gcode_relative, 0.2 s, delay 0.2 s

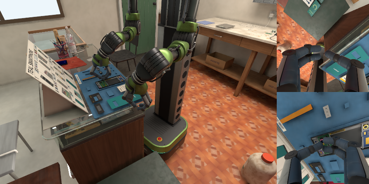R 494 -70 35, 11 -6 -99, -87 48 -13, 0, tips 0 -8 129, 12 9 131, -12 5 129. L 534 285 57, 0 0 -100, 41 -91 0, 8, tips 0 13 129, 12 -12 131, -12 -11 131. Base. Camera 862 657 501, -54 -60 -59, -73 69 -3

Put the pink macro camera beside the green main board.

T1 G91 G1 X-0.2 Y1.0 Z-0.6 A0.0 B0.0 C0.0 S0.1
